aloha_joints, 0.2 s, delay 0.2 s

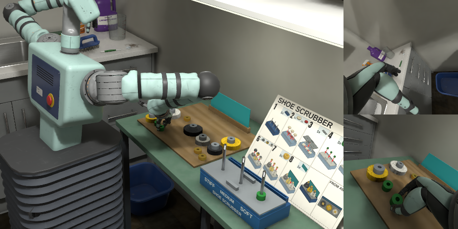R joints 89 53 -108 129 36 -64 140, 408 -64 24, -5 29 -96, 99 17 0, 13, tips 13 20 105, 13 56 106, 5 36 62. L joints 109 121 -75 126 119 -109 103, 380 451 342, 0 0 -100, -76 -64 0, 81, tips 13 10 103, 18 -89 104, 3 -90 105. Torso joints 219. Base. Camera -543 -1285 862, 57 69 -45, 78 -63 2
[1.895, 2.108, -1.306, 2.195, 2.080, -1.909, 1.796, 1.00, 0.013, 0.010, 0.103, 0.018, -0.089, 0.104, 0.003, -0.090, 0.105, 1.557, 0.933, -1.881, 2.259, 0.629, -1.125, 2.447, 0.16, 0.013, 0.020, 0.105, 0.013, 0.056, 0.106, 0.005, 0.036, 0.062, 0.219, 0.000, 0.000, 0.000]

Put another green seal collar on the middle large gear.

[1.896, 2.109, -1.304, 2.195, 2.082, -1.911, 1.797, 1.00, 0.013, 0.010, 0.103, 0.018, -0.089, 0.104, 0.003, -0.090, 0.105, 1.616, 0.964, -1.889, 2.297, 0.671, -1.118, 2.445, 0.00, 0.014, 0.035, 0.101, 0.014, 0.042, 0.101, 0.005, 0.036, 0.059, 0.219, 0.000, 0.000, 0.000]
